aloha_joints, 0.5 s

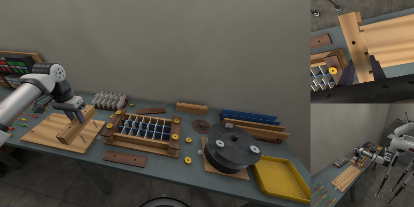R joints -101 103 79 92 77 101 7, 548 430 1020, -1 0 -100, 0 100 0, 35. Torso joints 606. Base. Camera 255 16 1409, 76 15 -63, 19 -98 0
[-1.771, 1.791, 1.381, 1.599, 1.344, 1.756, 0.128, 0.32, 0.606, 0.000, 0.000, 0.000]

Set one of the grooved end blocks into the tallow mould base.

[-1.773, 1.792, 1.379, 1.601, 1.343, 1.757, 0.127, 0.00, 0.606, 0.015, 0.036, -0.017]
